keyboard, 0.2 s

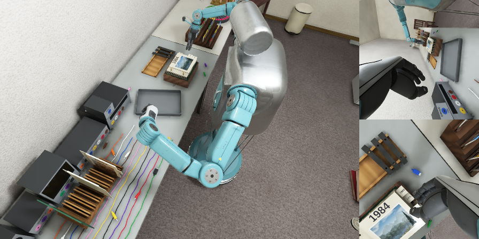R 113 972 1279, -27 57 -77, 15 82 56, 24, tips 15 27 125, 24 66 126, 6 66 126. L -125 809 560, -53 73 44, -45 21 -87, 15, tips 15 -32 124, 24 -62 125, 6 -62 125. Base. Camera 1110, 4 83 55, 100 -5 0

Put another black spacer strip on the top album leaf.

R> a1 r2 w3 i2 q6 j3 z4 L> x1
